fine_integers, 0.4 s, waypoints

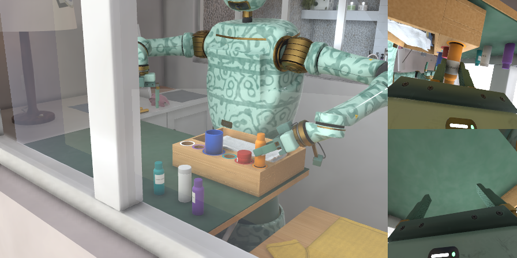R 404 -208 150, 0 0 -100, -82 57 0, 110. L 373 365 127, 27 -82 -50, 95 31 -1, 29. Base. Camera 1199 1058 517, -61 -73 -30, -77 64 1
40372,-20838,15024,14630,-27792,-48,10978,37253,36453,12677,12825,17768,-7464,2887,0,0,0

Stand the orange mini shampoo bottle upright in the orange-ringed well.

40400,-20855,15015,14630,-27791,-49,10973,37170,36435,12152,12826,17782,-7484,2453,7,3,0
